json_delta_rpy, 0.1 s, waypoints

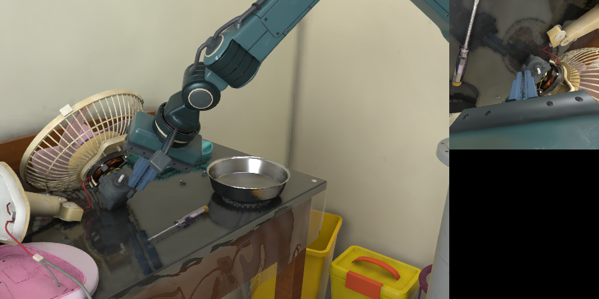R 602 16 56, 44 -37 -82, 90 16 41, 5. Camera 537 856 426, -8 -93 -35, -100 7 4

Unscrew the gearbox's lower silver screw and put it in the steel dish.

{"arm": {"position": {"x": 0.1, "y": -0.1, "z": -0.1}, "rotation": {"roll": -9.1, "pitch": 10.8, "yaw": 19.8}, "grip": 0.00}}
